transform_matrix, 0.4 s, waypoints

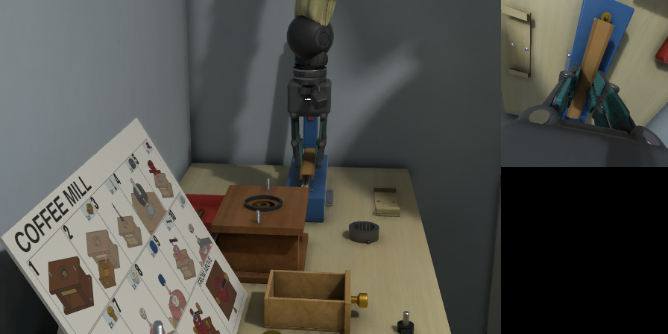R 597 -227 92, 0 0 -100, 100 0 0, 25. Camera 537 1150 504, 12 -95 -30, -99 -12 -1
matrix: 0.001 1.000 -0.004 0.597 1.000 -0.001 0.004 -0.227 0.004 -0.004 -1.000 0.092; gripper: 0.025

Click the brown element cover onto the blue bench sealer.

matrix: 0.000 1.000 0.001 0.600 1.000 0.000 0.002 -0.226 0.002 0.001 -1.000 0.088; gripper: 0.000
